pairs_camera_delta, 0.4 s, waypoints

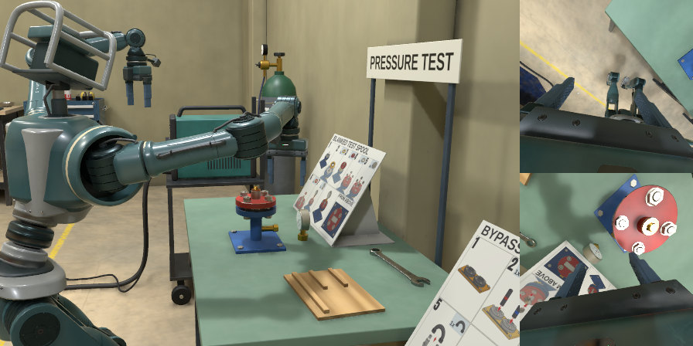R 77 21 1445, 0 98 22, -97 -5 25, 79. L -405 -236 1699, 0 98 21, 65 16 -74, 110. Base. Camera 499, 0 -98 -21

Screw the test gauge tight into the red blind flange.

R: position x=+34 y=+23 z=+13 rotation rx=+0.1 ry=-46.4 rz=-10.6 | L: position x=+0 y=+0 z=+0 | base forward=+0 left=+0 turn_left=+0.0
